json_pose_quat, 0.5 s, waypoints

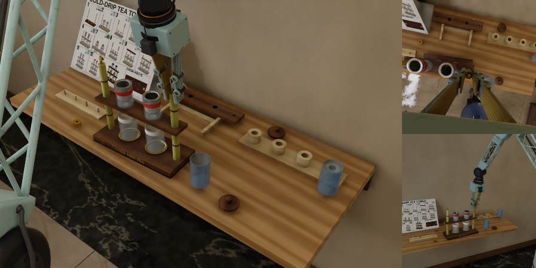R 764 86 266, 17 -4 -98, -21 -98 0, 21. Base. Camera -164 -387 957, 72 30 -63, 39 -92 0
{"arm": {"position": [0.764, 0.086, 0.266], "rotation": [0.010, 0.991, -0.104, 0.087], "gripper": 0.021}, "base": [0.000, 0.000, 0.000]}

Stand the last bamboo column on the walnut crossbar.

{"arm": {"position": [0.764, 0.086, 0.265], "gripper": 0.035}}
